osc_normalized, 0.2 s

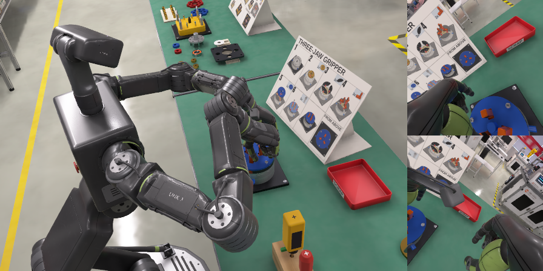R 389 -267 238, -1 1 -100, 96 -26 -1, 14, tips 15 26 124, 15 68 126, 6 43 74, -10 40 66, -22 39 60. L 482 -102 133, -17 1 -98, -98 9 17, 62, tips 15 6 125, 15 -99 125, 6 -44 74, -10 -40 66, -21 -39 60. Base. Camera -41 -980 1003, 27 73 -63, 89 -44 -12

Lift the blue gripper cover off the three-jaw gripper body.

[0.000, 0.000, 0.000, 0.000, 0.000, 0.000, 0.70, 0.000, 0.000, 0.000, 0.000, 0.000, 0.000, 0.000, 0.000, 0.000, 0.000, 0.000, 0.000, 0.000, 0.000, 0.000, -0.002, 0.000, -0.054, 0.000, 0.000, 0.000, -0.29, 0.000, 0.000, 0.000, 0.000, 0.000, 0.000, 0.000, 0.000, 0.000, 0.000, 0.000, 0.000, 0.000, 0.000, 0.000, 0.000, 0.000, 0.000]
